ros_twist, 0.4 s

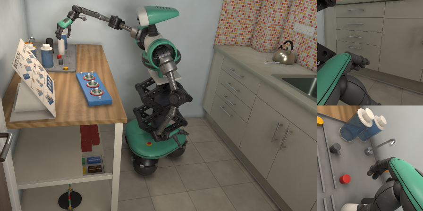R 703 -245 997, 16 -17 -97, 75 66 1, 64, tips 15 8 124, 24 86 126, 6 86 125, -10 40 66, -21 39 60. L -112 350 433, -77 32 -55, 60 63 -48, 96, tips 15 12 123, 21 -106 124, 4 -106 125, -13 -107 122, -28 -104 102. Base. Camera 640 1774 1532, -30 -83 -47, -95 28 12

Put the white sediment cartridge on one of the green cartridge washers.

right_twist: {linear: {x: 0.043, y: -0.143, z: -0.020}, angular: {x: -0.07, y: -0.03, z: -0.09}}
right_gripper: {position: 0.064}
right_thumb: {thumb_x: 0.000, thumb_y: 0.000, thumb_z: 0.000}
right_index: {index_x: 0.000, index_y: 0.000, index_z: 0.000}
right_middle: {middle_x: 0.000, middle_y: 0.000, middle_z: 0.000}
right_ring: {ring_x: 0.000, ring_y: 0.000, ring_z: 0.000}
right_little: {little_x: 0.000, little_y: 0.000, little_z: 0.000}
left_twist: {linear: {x: 0.000, y: 0.000, z: 0.000}, angular: {x: 0.00, y: 0.00, z: 0.00}}
left_gripper: {position: 0.096}
left_thumb: {thumb_x: 0.000, thumb_y: 0.000, thumb_z: 0.000}
left_index: {index_x: 0.000, index_y: 0.000, index_z: 0.000}
left_middle: {middle_x: 0.000, middle_y: 0.000, middle_z: 0.000}
left_ring: {ring_x: 0.000, ring_y: 0.000, ring_z: 0.000}
left_little: {little_x: 0.000, little_y: 0.000, little_z: 0.000}
cmd_vel: {linear: {x: 0.000, y: 0.000}, angular: {z: 0.000}}
